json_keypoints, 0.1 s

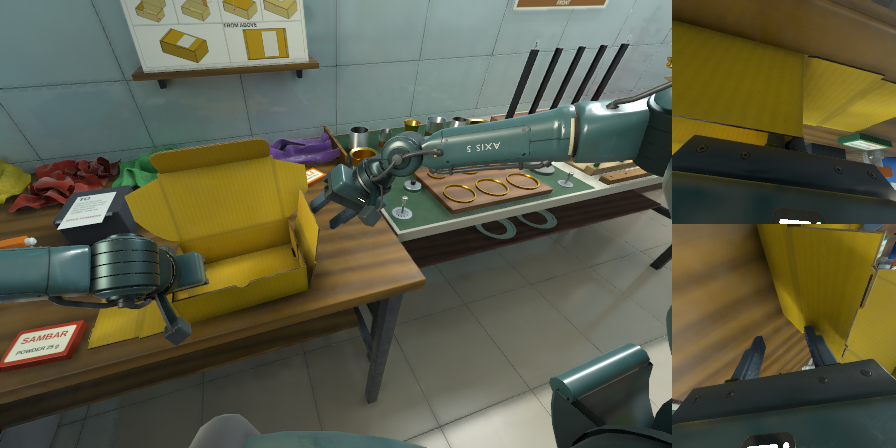R 539 -148 83, 37 56 -74, 1 80 60, 55. L 507 124 27, 58 0 -82, -1 100 0, 2. Base. Camera 109 -28 439, 72 -25 -64, -33 -95 0
{"right": {"points": [494.8, -214.8, 171.9, 539.0, -178.1, 60.0, 539.4, -117.8, 105.3]}, "left": {"points": [438.0, 124.1, 125.3, 507.2, 135.6, 27.3, 507.3, 113.4, 27.3]}, "base": [0.0, 0.0, 0.000]}

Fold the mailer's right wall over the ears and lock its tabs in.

{"right": {"points": [482.1, -193.7, 174.4, 537.6, -158.7, 66.3, 537.8, -96.5, 115.8]}, "left": {"points": [438.5, 123.3, 124.8, 507.3, 134.7, 26.6, 507.4, 114.7, 26.4]}, "base": [0.1, -0.1, 0.000]}
